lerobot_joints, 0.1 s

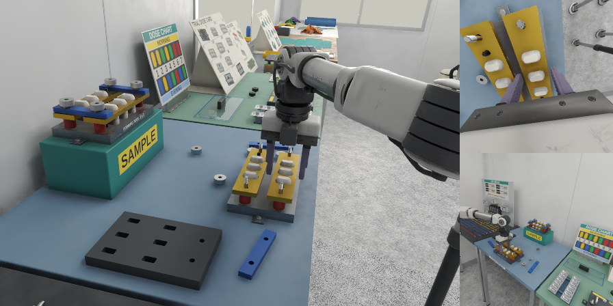R joints -65 102 83 134 76 86 25, 578 -20 58, 0 0 -100, -100 8 0, 57. Torso joints 596. Base. Camera 596 683 429, 13 -89 -44, -99 -16 4
{"j1.pos": -65.3, "j2.pos": 102.4, "j3.pos": 83.2, "j4.pos": 134.2, "j5.pos": 76.2, "j6.pos": 86.1, "j7.pos": 25.4, "grip.pos": 52, "t1.pos": 595.9, "forward.pos": 0.0, "left.pos": 0.0, "turn_left.pos": 0.0}

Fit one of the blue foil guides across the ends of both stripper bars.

{"j1.pos": -65.5, "j2.pos": 103.8, "j3.pos": 79.6, "j4.pos": 133.2, "j5.pos": 72.7, "j6.pos": 87.9, "j7.pos": 26.4, "grip.pos": 52, "t1.pos": 596.0, "forward.pos": -0.2, "left.pos": -0.1, "turn_left.pos": 0.0}
